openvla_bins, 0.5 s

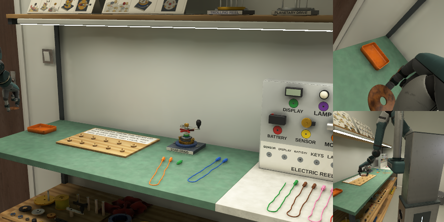R -714 -18 1969, 1 97 25, 28 -25 93, 31, tips 15 15 124, 15 78 125, 7 44 65. Base. Camera 1462, 0 -97 -23

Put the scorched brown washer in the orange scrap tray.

131 133 149 128 127 128 42 128 128 128 128 128 128 128 128 128 127 128 128
